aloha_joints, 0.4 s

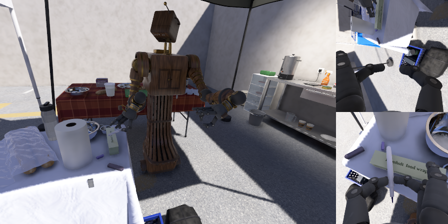R joints 5 13 125 -23 -108 141, 488 -410 98, 31 -56 -77, -88 -47 -1, 7, tips 0 -15 129, 23 82 144, 0 9 130, -23 81 144. L joints 57 -4 53 53 -107 -64, 691 15 209, -12 -78 -62, -14 63 -76, 29, tips 0 25 129, 23 -99 132, 0 -22 130, -23 -102 129. Torso joints 660. Camera 1336 -409 581, -87 30 -39, 30 95 6
[1.000, -0.070, 0.922, 0.917, -1.867, -1.114, 0.23, 0.000, 0.025, 0.129, 0.023, -0.099, 0.132, 0.000, -0.022, 0.130, -0.023, -0.102, 0.129, 0.089, 0.222, 2.177, -0.407, -1.888, 2.468, 0.06, 0.000, -0.015, 0.129, 0.023, 0.082, 0.144, 0.000, 0.009, 0.130, -0.023, 0.081, 0.144, 0.660]

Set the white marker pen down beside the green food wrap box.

[0.999, -0.070, 0.924, 0.916, -1.868, -1.113, 0.23, 0.000, 0.025, 0.129, 0.023, -0.104, 0.128, 0.000, -0.023, 0.130, -0.023, -0.102, 0.129, 0.112, 0.151, 2.026, -0.647, -1.903, 2.672, 0.00, 0.000, -0.007, 0.124, 0.023, 0.081, 0.144, 0.000, -0.004, 0.122, -0.023, 0.080, 0.144, 0.660]
